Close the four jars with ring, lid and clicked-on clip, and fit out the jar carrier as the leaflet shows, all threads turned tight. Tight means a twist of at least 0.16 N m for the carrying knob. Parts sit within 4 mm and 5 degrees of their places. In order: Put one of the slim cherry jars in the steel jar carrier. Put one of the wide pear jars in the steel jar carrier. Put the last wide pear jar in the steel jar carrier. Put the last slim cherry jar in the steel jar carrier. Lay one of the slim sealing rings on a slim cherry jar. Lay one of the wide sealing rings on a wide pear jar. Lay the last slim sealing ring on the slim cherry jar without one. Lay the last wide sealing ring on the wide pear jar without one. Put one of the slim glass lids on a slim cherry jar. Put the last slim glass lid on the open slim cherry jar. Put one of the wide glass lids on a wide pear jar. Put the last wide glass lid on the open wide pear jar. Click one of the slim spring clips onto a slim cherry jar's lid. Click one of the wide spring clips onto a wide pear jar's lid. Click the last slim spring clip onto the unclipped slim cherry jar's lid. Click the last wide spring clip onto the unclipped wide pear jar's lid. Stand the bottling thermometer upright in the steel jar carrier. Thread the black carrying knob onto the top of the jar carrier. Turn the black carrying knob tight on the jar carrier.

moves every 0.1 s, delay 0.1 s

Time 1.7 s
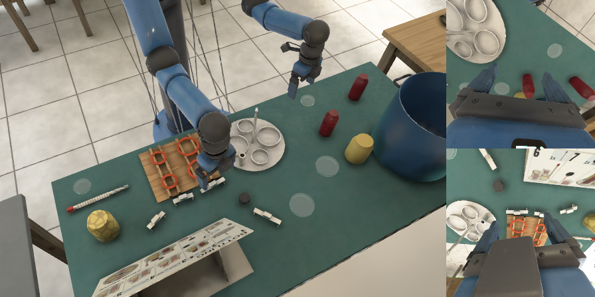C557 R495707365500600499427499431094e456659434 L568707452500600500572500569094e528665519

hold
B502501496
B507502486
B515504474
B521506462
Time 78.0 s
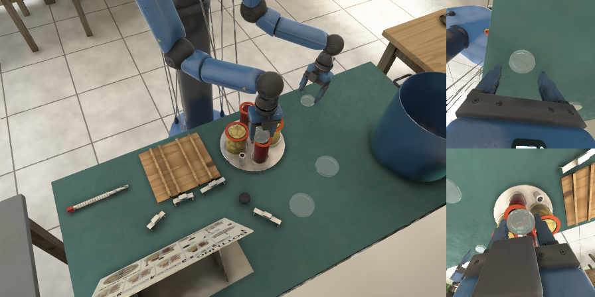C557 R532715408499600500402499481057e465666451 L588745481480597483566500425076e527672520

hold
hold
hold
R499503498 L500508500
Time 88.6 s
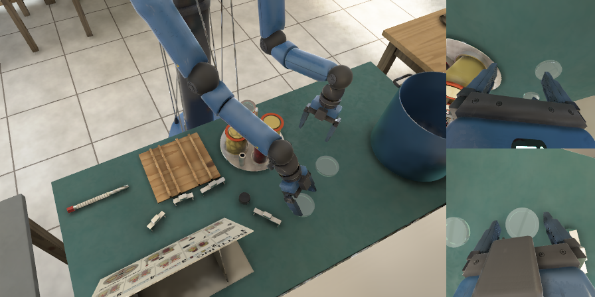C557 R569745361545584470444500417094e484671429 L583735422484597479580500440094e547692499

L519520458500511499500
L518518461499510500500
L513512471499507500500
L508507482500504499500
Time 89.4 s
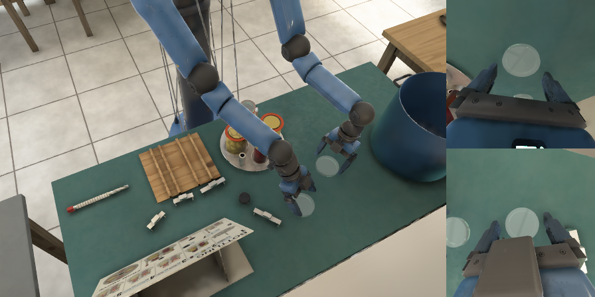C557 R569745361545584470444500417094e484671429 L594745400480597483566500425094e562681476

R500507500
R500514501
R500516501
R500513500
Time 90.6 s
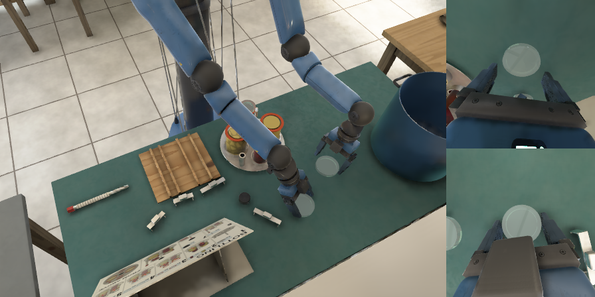C557 R569751362545584470444500417082e488666426 L594745400481597483566500425094e562681476

R500499500499500500490
R500499500499500500490
hold
hold
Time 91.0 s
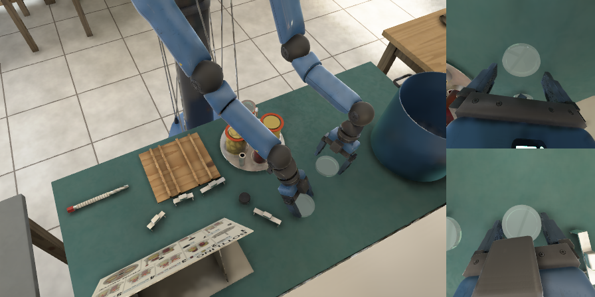C557 R569751362545584470444500417082e488667426 L594745400481597483566500425094e562681476

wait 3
R500492500
R498484500500499500500
R491479503500495500500
R482475507500490499500
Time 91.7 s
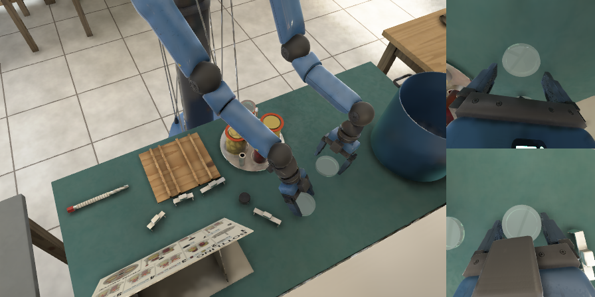C557 R569748362545584470445500417082e485670428 L594745400481597483566500425094e562681476

R471472511500487499500
R462471514500486500500
R458472516500486500500
R458475517501485500500
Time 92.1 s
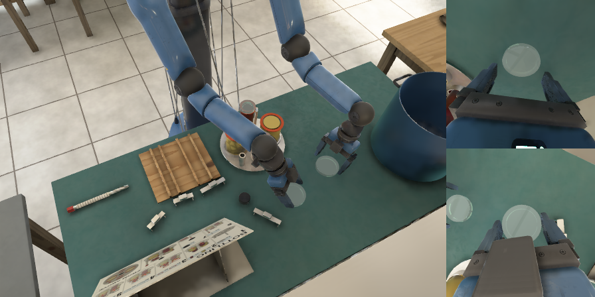C557 R556736366550584478460500408082e471682436 L594745400481597483566500425094e562681476

R457477519501486500500
R457479521500487500500
R457481524500487500500
R457482526500487500500
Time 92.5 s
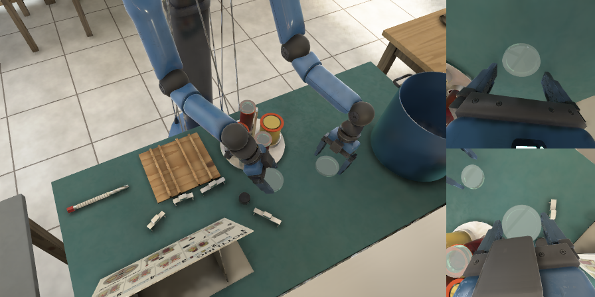C557 R537726374553584489480500402082e458689443 L594745400481597483566500425094e562681476

R458483530500488500500
R461485533501489500500
R466486538501489500500
R472488542500490500500
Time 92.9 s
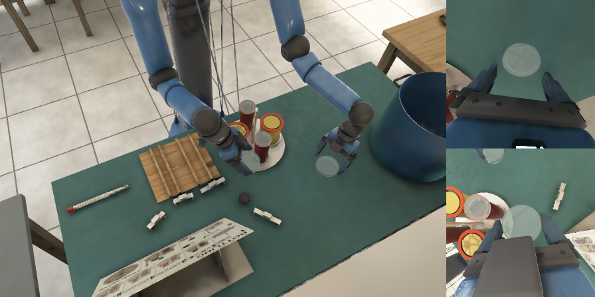C557 R519718387555584498497500400082e447693453 L594745400481597483566500425094e562681476

R482492545500491500500
R491497547501491500500
R501504546501492500500
R508510542501493500500
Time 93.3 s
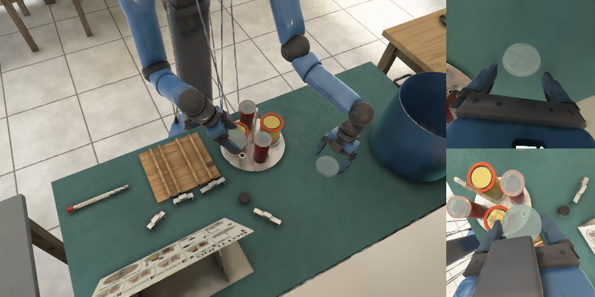C557 R510714406554584506511499401082e440695466 L594745400481597483566500425094e562681476

R509512531500495500500
R508510520500497500500
R505505509
R501501502
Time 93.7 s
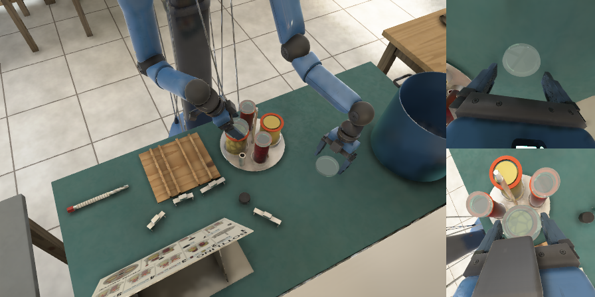C557 R513719420553584510519499402082e435695473 L594745400481597483566500425094e562681476

hold
hold
R500503500500499500500 L499508500
R500506500 L499516500
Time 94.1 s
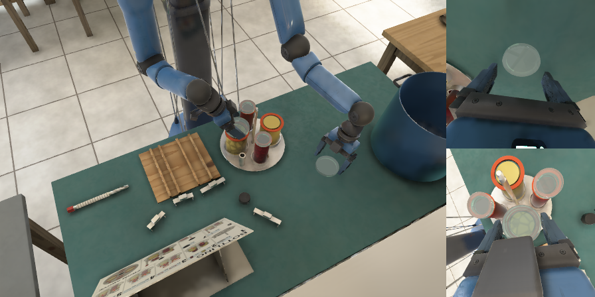C557 R513719421553584510519500402082e434695474 L594745400481597483566500425094e562681476

R500507499 L500517500499501500500
R499507499 L500513500499501500460
R499507500 L500507500500500500460
R500506501 L500501500500500500460
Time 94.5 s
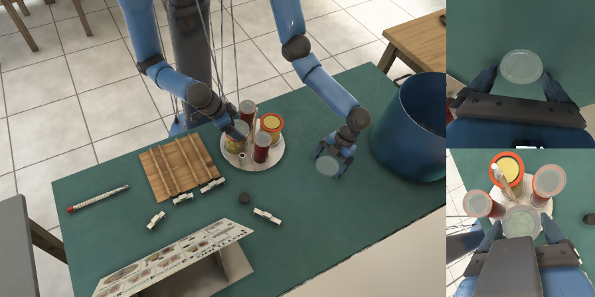C557 R513722420553584511520500402082e434695474 L594752400480596483565500424094e562680475

hold
R500501500
L500500500500500500460
L500500500500500500490
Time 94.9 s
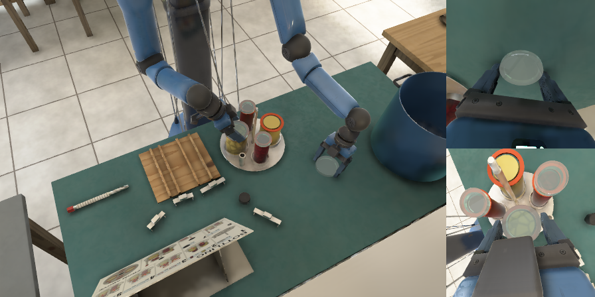C557 R513724421553584511520500402082e434695474 L594753400480596483565500424083e562680475

L500500500500500500490
L500500500500500500490
hold
hold
R500500500500500500500
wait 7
R500500500500500500512
hold
hold
hold
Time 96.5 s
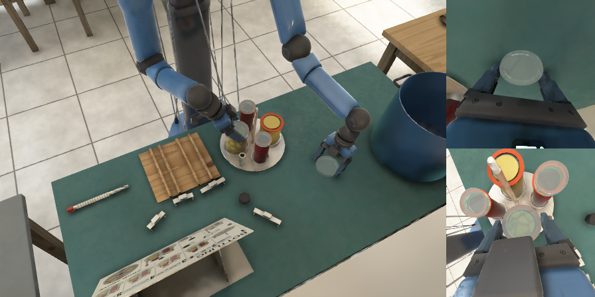C557 R513724420553584511520500402089e434695474 L594753400480596483566500424082e562680475

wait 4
R500499500
R500494500e500495500 L500495500e500495500
R500488500e500488500 L500489500e500489500
R500486500e500486500 L500486500e500486500
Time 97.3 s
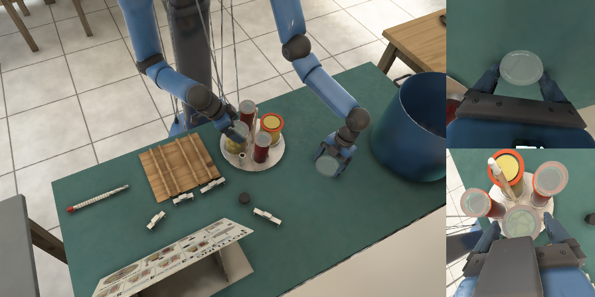C557 R513723420553584511520500402094e434694474 L594752400480596483566500424082e562679475

R500491501e500489500 L500489500e500490500
hold
L500499500
hold
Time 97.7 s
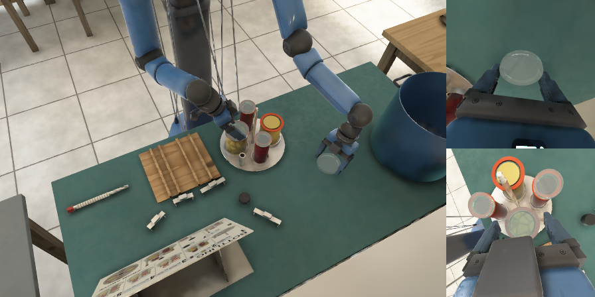C557 R513719421553584511520500402094e434690474 L594748400480596482566500424082e562675475

hold
hold
R495495495499499501460 L496493502
R489490488499498502460 L490486505
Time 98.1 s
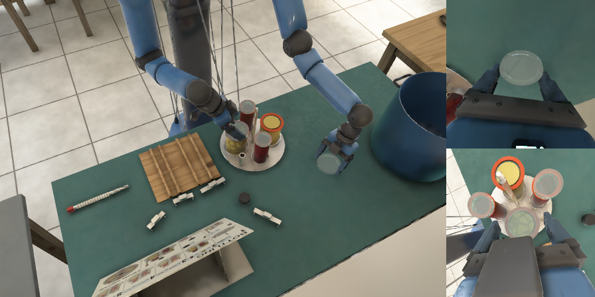C557 R513719421553584511520500402094e434690474 L594748399480596483566500424082e562675475

R479488477498496503460 L481478509
R470489467497494504500 L473470513
R464495463497493505500 L467466515
R462503462497493506460 L465466516
